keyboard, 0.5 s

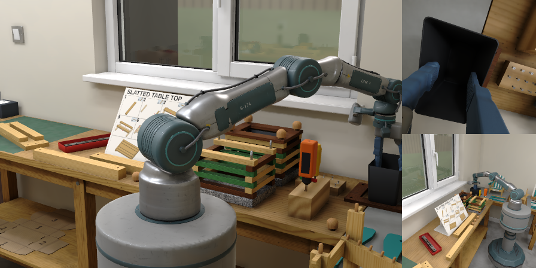R 576 539 1572, 0 100 -1, -84 0 54, 60. Base. Camera 647, 0 27 96, 100 0 0

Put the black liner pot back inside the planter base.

> a2 r18 q1 z6
